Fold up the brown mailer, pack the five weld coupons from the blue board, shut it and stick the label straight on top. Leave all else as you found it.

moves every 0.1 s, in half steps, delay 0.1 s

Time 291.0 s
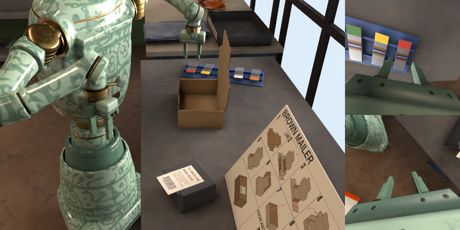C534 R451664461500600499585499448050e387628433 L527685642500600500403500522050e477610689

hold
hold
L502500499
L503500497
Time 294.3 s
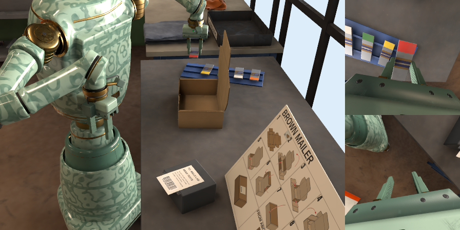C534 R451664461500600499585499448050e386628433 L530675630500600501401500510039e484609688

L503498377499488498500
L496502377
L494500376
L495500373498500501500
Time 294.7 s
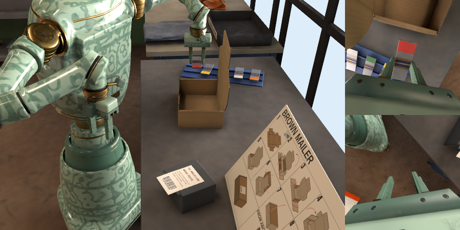C534 R451664461500600499585499448050e386628433 L530675600500600501400500503039e516614670

L494500376
L496500377
L494502376e570506376
L495502383e553502382
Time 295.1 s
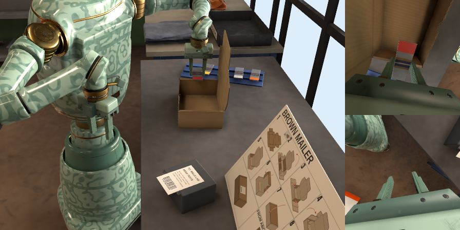C534 R451664461500600498585499448050e386628433 L530675577500600501400500503039e530618652

L496498426
hold
L500498500
hold
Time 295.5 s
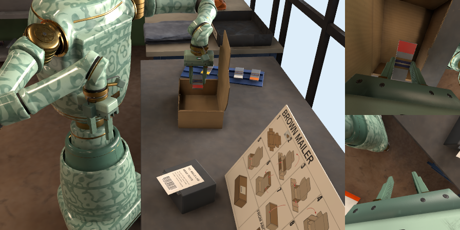C534 R451664461500600499585499448050e387628433 L529675564500600500400500503039e537618635

L502506499
L500538484
L500574472
L501592466
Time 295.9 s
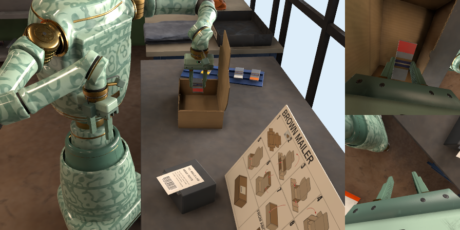C534 R451664461500600499585499448050e386628433 L529684561500600501400500503039e538623632

L499586470
L498570481
L498550494499500498511
L500528500
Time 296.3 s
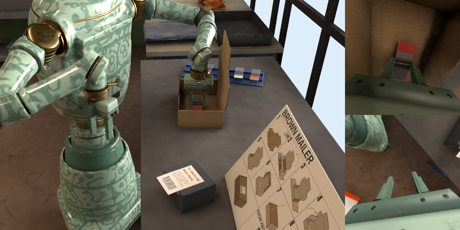C534 R451664461500600499585499448050e386628433 L529698556500600501400500503039e537631627

hold
hold
L498492501
L499448506
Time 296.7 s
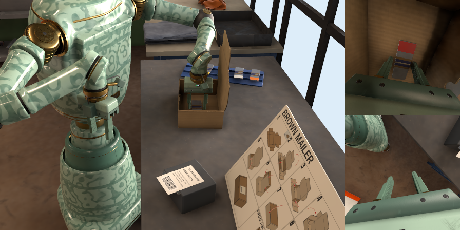C534 R451664461500600499585499448050e386628433 L529700557500600500400500503050e537633627

L500402513
L502388524
L502404540
L503436570
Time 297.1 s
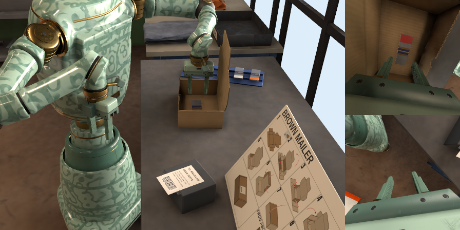C534 R451664461500600499585499448050e386628433 L530680561501600500400501503050e538621633

L502468601
L502488620
L503494627
L504496628
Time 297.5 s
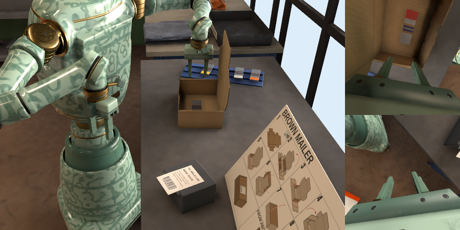C534 R451664461500600499585499448050e386628433 L530675581501600499400501503050e531617650

L504496626
L504496626
L506496624
L517496620500508500500
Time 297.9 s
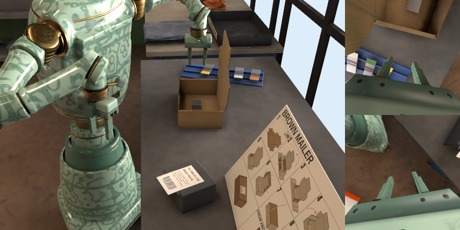C534 R451664461501600499585499448050e386628433 L531674611500600500400500503050e505612678

L537498615500518500500
L558502603503530500500e446496529
L570510590503538500500
L556542563502530499500
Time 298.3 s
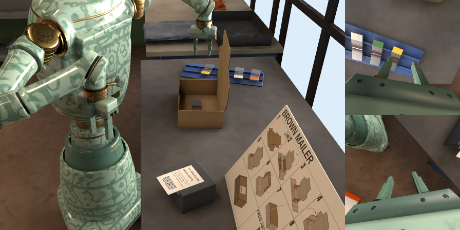C534 R451664461501600499585499448050e386627433 L542675633500600499403500523050e493610685

L532570536502516499500
L514554514502508499500
hold
L500502500
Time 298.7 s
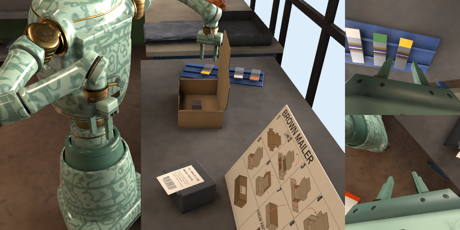C534 R451664461500600499585499448050e386628433 L546685638499600500405499531050e494610684

hold
L500506500
L500534500
L498562501500502500500
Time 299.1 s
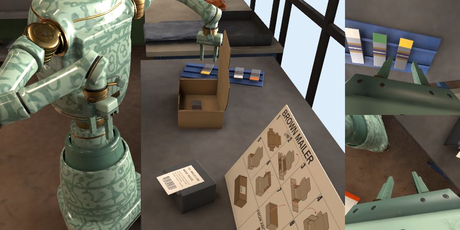C534 R451664461500600499585499448050e386628433 L546686638500600500405500531050e494611684

L498562501
L499544498
L499522498
hold
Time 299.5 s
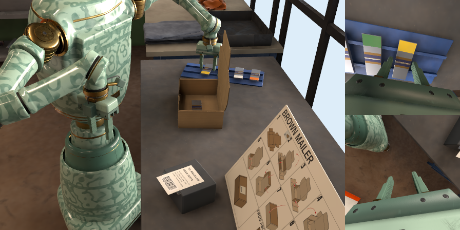C534 R451664461500600499585499448050e386628433 L546698638499600500405499532050e498612682

hold
L498498501499500498460
L498500501499500498460
L500500500500500500460
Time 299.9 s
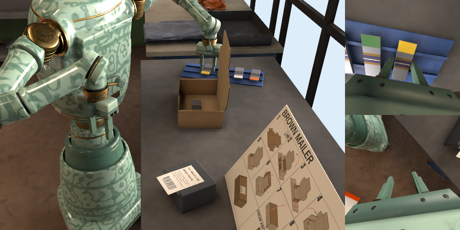C534 R451664461500600499585499448050e386628433 L546698638500600500405500532039e498612682

L500500500500500500490
L500496500500500500490
L498482501500500500490
L500464500
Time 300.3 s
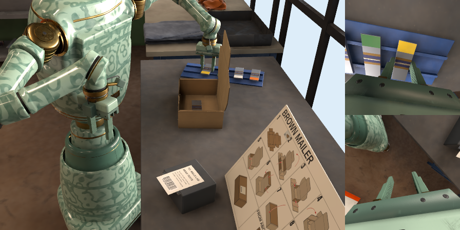C534 R451664461500600499585499448050e386628433 L546698638500600500405500532039e498612682

L500454500e484500508
L500454500
L500470500
hold
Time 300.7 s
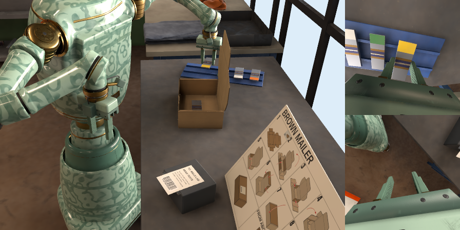C534 R451664461500600499585499448050e386628433 L546689638500600500405500532039e495611684

hold
hold
L492450494500496500500
L482410484500490500500
L455422454500476500500
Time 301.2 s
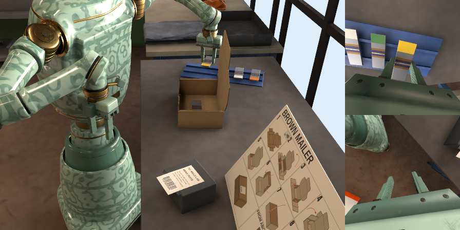C534 R451664461500600499585499448050e386628433 L546685638500600500405500531039e494611684

L433464423501464502500
L435490401501464502500
L449498387500474503500
L467500374498486501500
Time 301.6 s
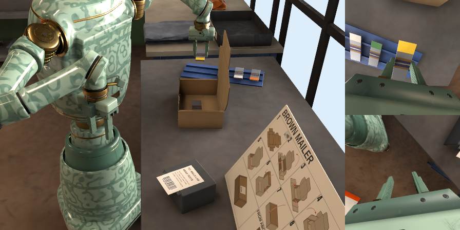C534 R451664461500600499585499448050e386628433 L535675623501600501400501509039e496609683

L484500366
L491500363e616530395
L493502361e607520382
L494502363500500500500
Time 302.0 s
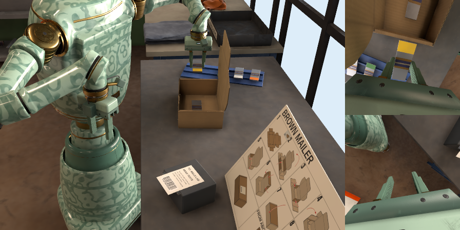C534 R451664461500600498585499448050e387628433 L531675592500600500400500503039e525616660

L494506369
L495524386
L496548406
L495576427
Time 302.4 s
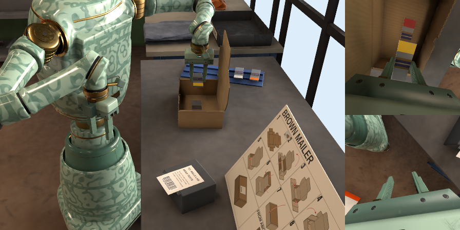C534 R451664461500600499585499448050e387628433 L530678568500600501400500503039e535620640

L497590448
L499582473
L500564490497500500511
L501534502
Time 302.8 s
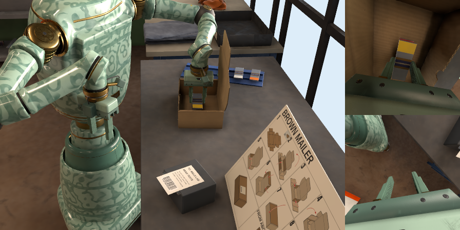C534 R451664461500600499585499448050e386628433 L529697556500600501400500503040e537632626

L500512503
hold
L500492503
L501448507
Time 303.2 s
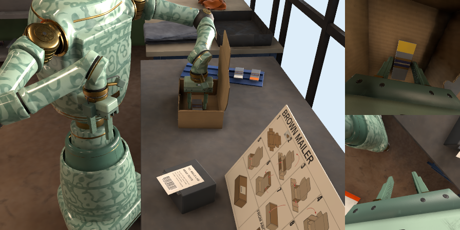C534 R451664461500600499585499448050e386628433 L529700556500600500400500503050e536633627

L501404514
L501392527
L501406546
L502440576
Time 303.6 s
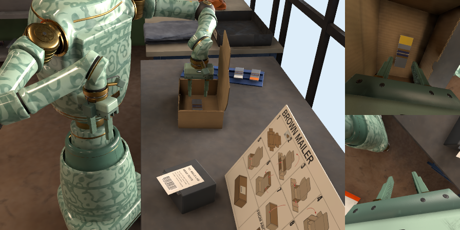C534 R451664461500600499585499448050e386628433 L529682560500600499400500503050e537621634

L503474606
L504490623
L504494626
L503496627
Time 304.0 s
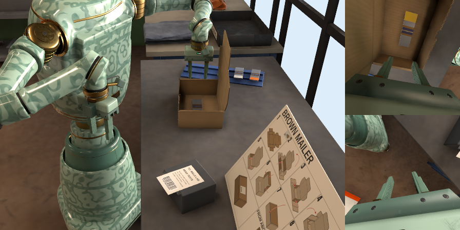C534 R451664461500600499585499448050e386628433 L530676582500600499400500503050e526617658

L504496626
L509496622
L516496618502502499500
L533498604502506499500
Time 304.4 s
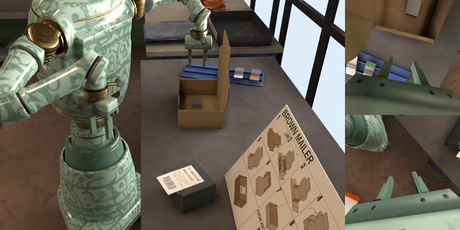C534 R451664461501600499585499448050e386628433 L531675605500600499400500503050e511613674

L552498589502510499500
L577500569503514500500
L594500555502518499500
L608502544500520500500
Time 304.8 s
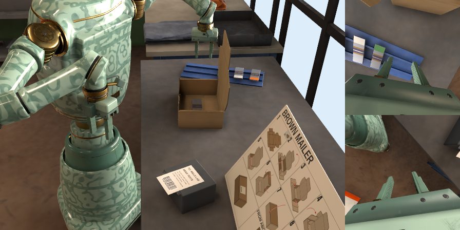C534 R451664461501600499585499448050e386628433 L542675624500600500400500510050e499610682

L607510537502520499500
L581542524502516499500
L546570512500508497500
L518552506500504497500
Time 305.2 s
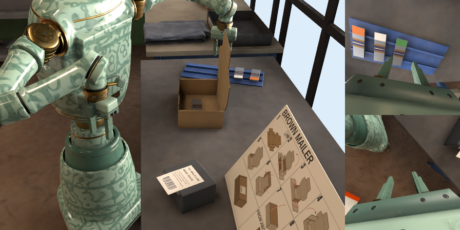C534 R451664461500600499585499448050e386628433 L563681633499600500403499524050e508613676

L504520502
hold
hold
L498534501
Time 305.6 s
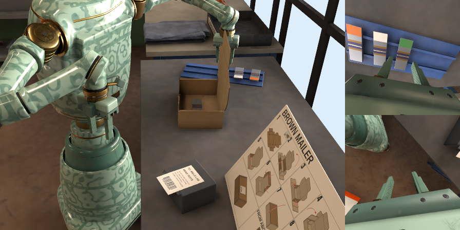C534 R451664461501600499585499448050e386628433 L564686633500600500403500525050e509613675

L498564501
L497562500
L499542498
L499522498
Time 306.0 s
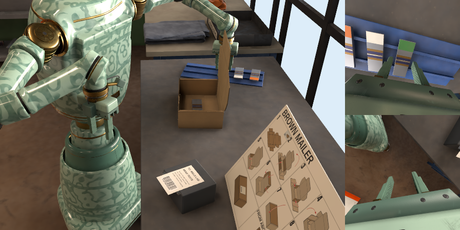C534 R451664461500600499585499448050e386628433 L564695633500600500403500525050e511615674

L498506501
hold
L498498501500500500460
L500500500500500500460
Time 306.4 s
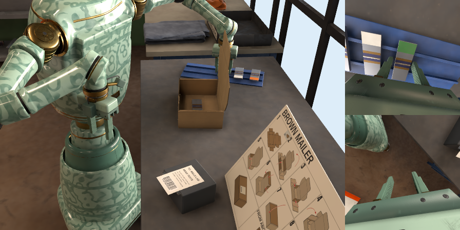C534 R451664461500600499585499448050e386628433 L564698633500600500403500525050e511616674

L500500500500500500460
L500500500500500500490
L500496500500500500490
L500480500500500500490
L500462500
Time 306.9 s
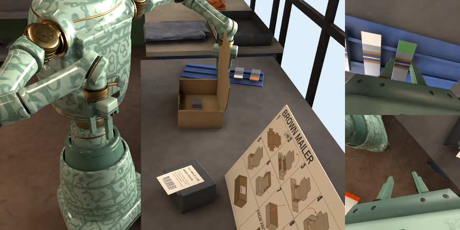C534 R451664461500600499585499448050e386628433 L564698633500600500403500525039e511616674

L498454501
L500454500
L500472500
hold
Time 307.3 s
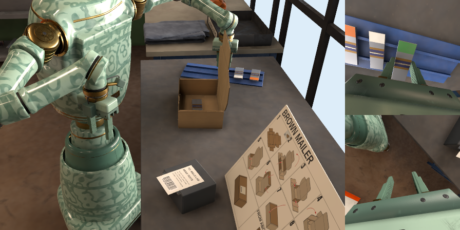C534 R451664461500600499585499448050e386628433 L564690633500600500403500525039e509614675

hold
L492450496500498500500
L477410493500496500500
L439422482500488500500
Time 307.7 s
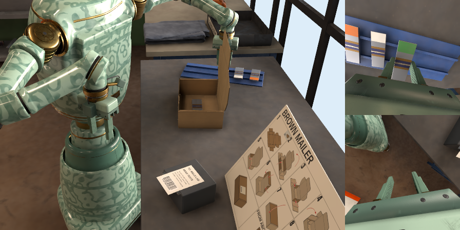C534 R451664461500600499585499448050e386628433 L563682633500600500403500524039e507612677

L406462470500482500500
L390486460501480502500
L390496450500480503500
L406498432500482503500
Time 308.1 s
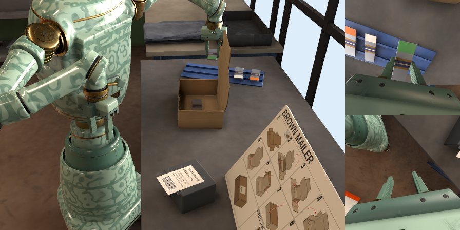C534 R451664461500600499585499448050e386628433 L547675627501600501401501514039e500609681

L429500416500486503500
L455502397
L475502381498496501500
L488500371e605544404
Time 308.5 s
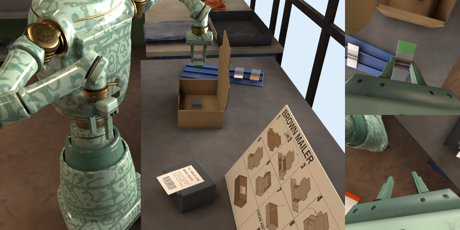C534 R451664461500600499585499448050e386628433 L531675606500600501400500503039e513615672

L492500367
L494500369
L492506373
L493522384
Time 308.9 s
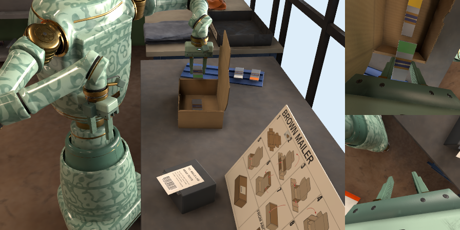C534 R451664461500600499585499448050e387628433 L530676578500600501400500503039e533622646

L494544404
L496570429
L497586448
L499580473
